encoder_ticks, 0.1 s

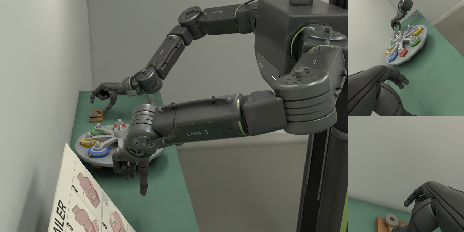R joints 74 56 -108 102 -6 -64 125, 604 -309 832, 54 -5 -84, 74 -45 50, 27, tips 12 12 104, 13 66 105, 6 37 62, -8 33 56, -18 33 50. L joints 92 66 -108 93 122 -50 -58, 507 281 878, 0 0 -100, -34 94 0, 62, tips 13 -2 105, 20 -77 106, 5 -77 105, -9 -34 55, -18 -33 50. Torso joints 680. Base. Camera 539 1175 1419, -12 -91 -39, -99 13 1
2887,2686,815,3211,1981,1314,3472,27,12,12,104,13,66,105,6,37,62,-8,33,56,-18,33,50,3097,2796,818,3110,3435,1482,1385,62,13,-2,105,20,-77,106,5,-77,105,-9,-34,55,-18,-33,50,680,0,0,2048

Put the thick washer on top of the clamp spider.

2924,2649,859,3177,2223,1264,3402,27,12,12,104,13,67,105,6,37,61,-8,33,56,-17,33,50,3097,2796,818,3110,3435,1482,1384,63,13,-2,105,20,-77,106,5,-77,106,-9,-34,55,-18,-33,49,680,0,0,2048
